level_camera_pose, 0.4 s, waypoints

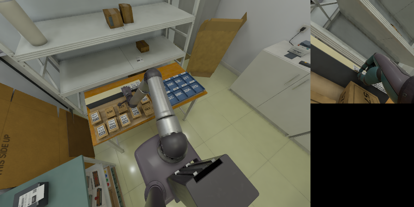R -302 769 662, -34 71 62, -34 -70 63, 0, tips 15 37 124, 16 55 126, 6 44 75, -10 40 67, -22 39 60. Base. Camera 1619, 0 83 56, 100 0 0
R425692415466571562466430563000t500500500i500500500m500500500r500500500l500500500 B500500500

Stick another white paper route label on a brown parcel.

R425690415t500506500i500497499
